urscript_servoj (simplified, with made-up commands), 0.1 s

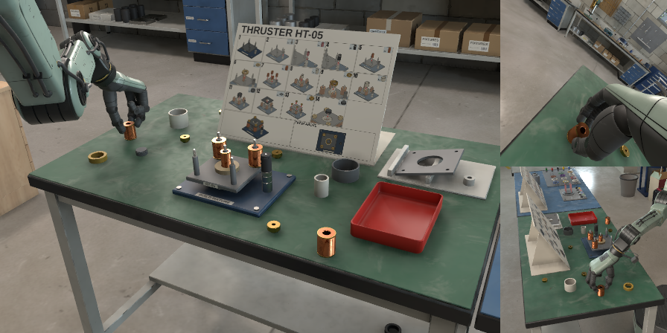R joints -54 34 59 -25 -64 44, 544 538 43, 0 0 -100, 97 26 0, 28, tips 20 32 149, 31 79 150, 8 79 150, -13 48 80. Torso joints 718. Base. Camera -88 -589 565, 61 64 -47, 71 -71 -5
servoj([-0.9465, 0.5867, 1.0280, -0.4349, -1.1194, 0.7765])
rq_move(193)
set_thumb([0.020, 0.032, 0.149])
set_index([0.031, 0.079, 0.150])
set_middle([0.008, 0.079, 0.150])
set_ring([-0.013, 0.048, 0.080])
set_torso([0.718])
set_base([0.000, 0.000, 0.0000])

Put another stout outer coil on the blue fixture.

servoj([-0.9466, 0.5868, 1.0183, -0.4370, -1.1105, 0.7822])
rq_move(232)
set_thumb([0.020, 0.035, 0.149])
set_index([0.031, 0.077, 0.149])
set_middle([0.008, 0.076, 0.150])
set_ring([-0.013, 0.048, 0.079])
set_base([0.000, 0.000, 0.0002])
